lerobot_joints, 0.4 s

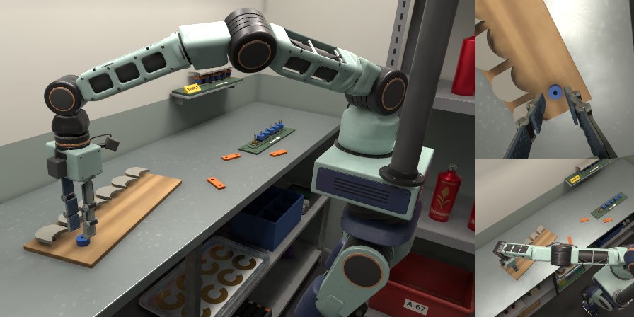R joints -60 68 -31 52 31 66 125, 483 494 60, 0 1 -100, -100 1 0, 38. Torso joints 419. Base. Camera -156 963 531, 46 -80 -38, -86 -51 6
{"j1.pos": -60.1, "j2.pos": 68.0, "j3.pos": -30.5, "j4.pos": 51.9, "j5.pos": 31.1, "j6.pos": 66.3, "j7.pos": 124.6, "grip.pos": 27, "t1.pos": 418.9, "forward.pos": 0.0, "left.pos": 0.0, "turn_left.pos": 0.0}

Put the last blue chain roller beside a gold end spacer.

{"j1.pos": -60.0, "j2.pos": 69.6, "j3.pos": -30.0, "j4.pos": 51.9, "j5.pos": 31.4, "j6.pos": 64.5, "j7.pos": 124.5, "grip.pos": 27, "t1.pos": 418.9, "forward.pos": 0.0, "left.pos": -0.1, "turn_left.pos": 0.0}
